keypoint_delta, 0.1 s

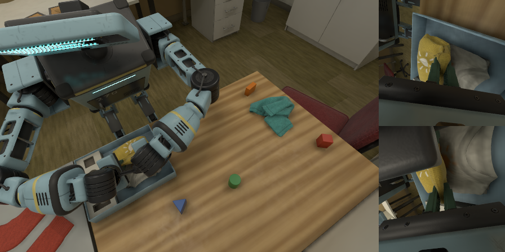R -290 638 270, -15 79 60, 39 60 -69, 9. L -213 639 317, -34 80 50, 42 61 -68, 10. Base. Camera 1456, -5 83 56, 100 6 0

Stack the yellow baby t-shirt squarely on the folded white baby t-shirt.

R502503499503507492500501498 L502504498500500499503506494 B500500500
